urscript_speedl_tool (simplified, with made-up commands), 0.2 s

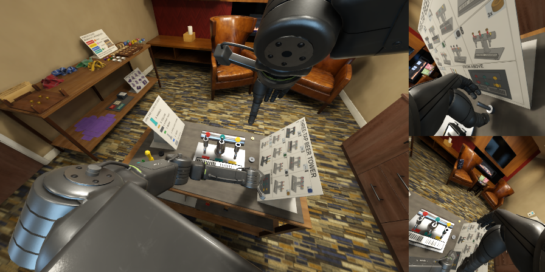R 127 205 258, 0 100 0, 49 0 87, 81, tips 13 -10 103, 18 89 104, 3 90 105, -11 90 102, -24 88 86. L 267 709 269, 0 100 0, -80 0 -60, 37, tips 12 -14 104, 19 -64 106, 5 -64 106, -8 -34 55, -18 -33 50. Base. Camera 774, 0 77 64, 100 0 0

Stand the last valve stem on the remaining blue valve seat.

right: speedl(in_tool([0.000, 0.000, 0.000, 0.00, 0.00, 0.00]), a=5)
right: rq_move(0)
right: set_thumb([0.000, 0.000, 0.000])
right: set_index([0.000, 0.000, 0.000])
right: set_middle([0.000, 0.000, 0.000])
right: set_ring([0.000, 0.000, 0.000])
right: set_little([0.000, 0.000, 0.000])
left: speedl(in_tool([-0.003, -0.001, 0.064, 0.00, 0.00, 0.00]), a=5)
left: rq_move(137)
left: set_thumb([0.000, 0.000, 0.000])
left: set_index([0.000, 0.000, 0.000])
left: set_middle([0.000, 0.000, 0.000])
left: set_ring([0.000, 0.000, 0.000])
left: set_little([0.000, 0.000, 0.000])
set_base([0.000, 0.000, 0.00])
